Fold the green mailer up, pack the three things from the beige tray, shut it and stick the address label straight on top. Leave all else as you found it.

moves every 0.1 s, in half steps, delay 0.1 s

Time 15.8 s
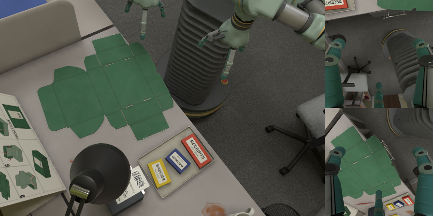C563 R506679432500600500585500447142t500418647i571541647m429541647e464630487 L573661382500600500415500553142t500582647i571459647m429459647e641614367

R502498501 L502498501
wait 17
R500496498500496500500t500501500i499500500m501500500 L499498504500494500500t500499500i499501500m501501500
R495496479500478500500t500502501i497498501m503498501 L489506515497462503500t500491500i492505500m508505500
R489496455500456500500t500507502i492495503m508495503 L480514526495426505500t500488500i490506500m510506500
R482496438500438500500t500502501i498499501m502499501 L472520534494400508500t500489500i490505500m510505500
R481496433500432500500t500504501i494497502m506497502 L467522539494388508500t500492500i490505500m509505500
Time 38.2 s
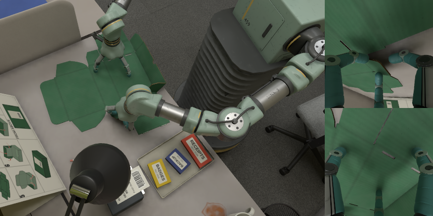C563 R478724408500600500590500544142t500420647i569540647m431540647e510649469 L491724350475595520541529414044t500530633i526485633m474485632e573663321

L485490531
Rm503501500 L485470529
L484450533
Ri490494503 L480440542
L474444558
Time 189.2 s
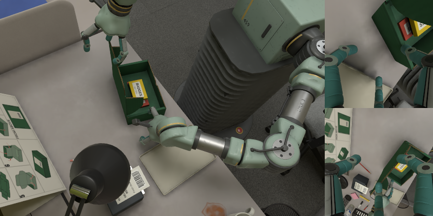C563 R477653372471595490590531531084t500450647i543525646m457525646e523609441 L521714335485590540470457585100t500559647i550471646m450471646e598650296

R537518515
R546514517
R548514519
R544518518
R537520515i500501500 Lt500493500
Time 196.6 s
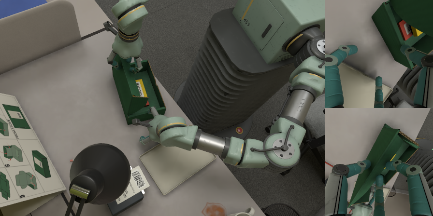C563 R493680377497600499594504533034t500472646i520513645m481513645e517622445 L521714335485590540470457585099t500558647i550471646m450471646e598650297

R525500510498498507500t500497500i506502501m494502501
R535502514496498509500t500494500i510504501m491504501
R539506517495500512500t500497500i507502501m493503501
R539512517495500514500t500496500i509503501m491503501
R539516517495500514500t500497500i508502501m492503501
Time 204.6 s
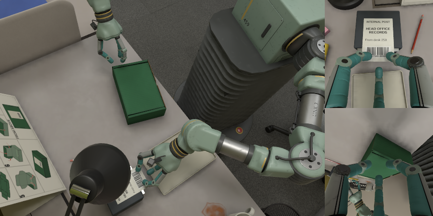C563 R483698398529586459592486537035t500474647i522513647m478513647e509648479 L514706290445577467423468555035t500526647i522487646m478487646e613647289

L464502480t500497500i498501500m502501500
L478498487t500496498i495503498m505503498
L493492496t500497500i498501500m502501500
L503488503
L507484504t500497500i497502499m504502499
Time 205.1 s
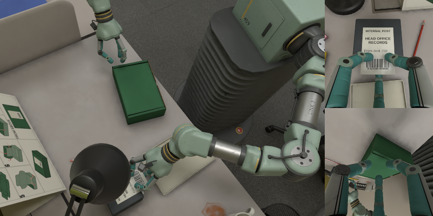C563 R483698398529586459592486537035t500474647i522513647m478513647e509647479 L508706287445577467423468555029t500523646i519489646m481489646e609647291

R502496501 L507482504t500498501i498501501m502501501
L507482504t500496501i497502501m503502501
L508484506t500496500i498501501m503501501
L508486506t500494500i496502500m504502500
L508488506t500494500i495503500m505503500
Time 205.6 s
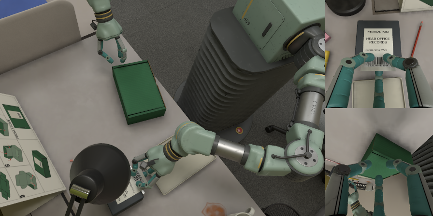C563 R483698398529586459592486537035t500474647i522513647m478513647e509647479 L510704288445577467423468555021t500518647i517491647m484491647e610645291

L507490504t500495500m505503500
L507494504t500494500i495503500m505503500
L507496504t500494500i495503500m505503500
L507496504t500495500i495503500m505503500
L505494503t500495500i495503500m505503500
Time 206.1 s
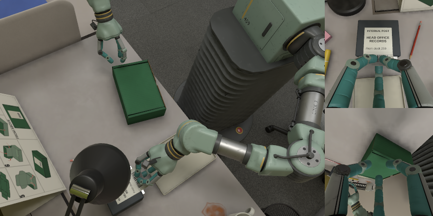C563 R483698398529586459592486537035t500474647i522513647m478513647e509647479 L511703288445577467423468555005t500509647i510494647m491494647e611645290

L500490500i495503499m506504499
L498484499t500494496i494503496m508505495
L493474498t500488493i487507491m515509490
L493462496t500483489i481511485m522512483
L490448494i481511486
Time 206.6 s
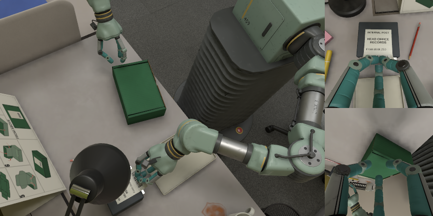C563 R483698398529586459592486537035t500474647i522513647m478513647e509647479 L510700288445577467423468555000t500507647i506497646m492496647e611644290

L491438496t500488494i487507492m515509490
L498426500i487507492
L508418508
L517408527t500488493
L518408547501502498500
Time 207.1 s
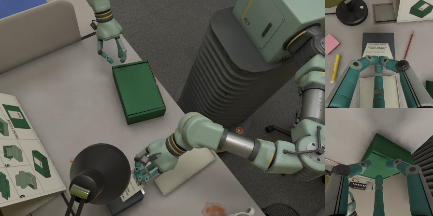C563 R483698398529586459592486537035t500474647i522513647m478513647e509647479 L509687288445577467423468555000t500506647i506497646m493495647e611638291

L513432581501504496500
L503464609502506493500
L498490629502508491500
L495500635502508491500e437476537
L496502637502508491500e432478542
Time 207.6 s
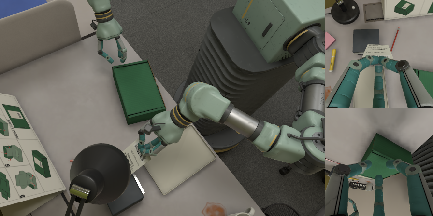C563 R483698398529586459592486537035t500474647i522513647m478513647e509647479 L511677307446579470424470557000t500506646i506496646m493495647e607629293

L496502637504508493500e429478547
L495502635504508493500
L495502635504508493500
L495504635504508493500
L495502635504508493500
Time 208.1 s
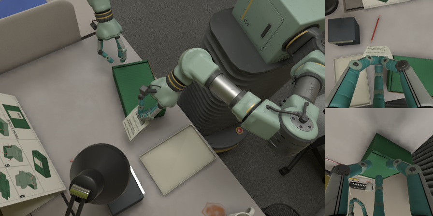C563 R483698398529586459592486537035t500474647i522513647m478513647e509648479 L509678335449582475425473561000t500506646i506496646m493495647e593624302

L495502635504508493500
L495502635504508493500
L495502635504510493500
L497506635504510493500
L497518627504508493500
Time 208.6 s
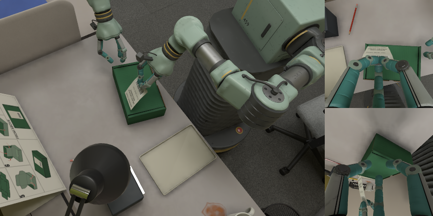C563 R483698399529586459592486537035t500474647i522513647m478513647e509648479 L507679364452586480428475565000t500506646i506496646m493495647e578621317

L500538612503506495500
L509568576
L522592544
L530592519502502500500
L529578509t500489494m516510489
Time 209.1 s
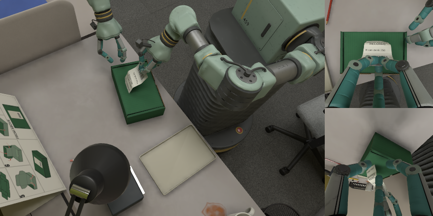C563 R483698399529586459592486537035t500474647i522513647m478513647e509648479 L509691382455587483429476566000t500505646i506496646m493495647e567626330

L520546505
hold
L504504501
hold
hold
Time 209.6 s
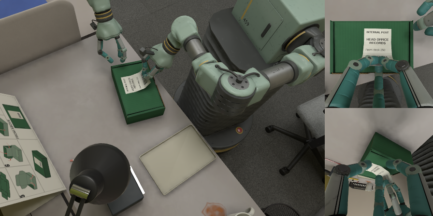C563 R483698399529586459592486537035t500474647i522513647m478513647e509648479 L511699383454588484430476567000t500505646i506496646m493495647e566633330

hold
hold
hold
L503498497
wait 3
R514498465 L501498496502498501500
R521498431 L499498494
